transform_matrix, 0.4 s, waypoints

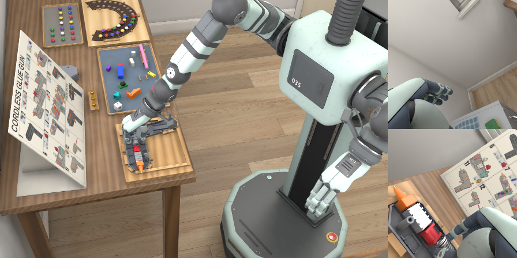R 556 -246 48, -2 -2 -100, 94 -34 -1, 7, tips 14 25 105, 13 52 106, 5 38 53, -9 36 47. L 419 310 305, 0 0 -100, -100 0 0, 81, tips 13 10 103, 18 -89 104, 3 -89 105, -11 -90 102. Base. Camera 1007 569 1096, -44 -53 -73, -80 60 4
right matrix: 0.335 0.942 -0.015 0.556 0.942 -0.336 -0.021 -0.246 -0.025 -0.007 -1.000 0.048; gripper: 0.007; thumb: 0.014 0.025 0.105; index: 0.013 0.052 0.106; middle: 0.005 0.038 0.053; ring: -0.009 0.036 0.047
left matrix: -0.002 -1.000 -0.002 0.419 -1.000 0.002 -0.002 0.310 0.002 0.002 -1.000 0.305; gripper: 0.081; thumb: 0.013 0.010 0.103; index: 0.018 -0.089 0.104; middle: 0.003 -0.089 0.105; ring: -0.011 -0.090 0.102
base: 0.000 0.000 0.000

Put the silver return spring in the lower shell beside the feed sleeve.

right matrix: 0.334 0.942 -0.017 0.557 0.942 -0.335 -0.022 -0.247 -0.027 -0.009 -1.000 0.037; gripper: 0.000; thumb: 0.016 0.039 0.101; index: 0.015 0.038 0.101
left matrix: 0.000 -1.000 -0.001 0.419 -1.000 0.000 0.001 0.310 -0.001 0.001 -1.000 0.305
base: -0.001 -0.001 -0.001
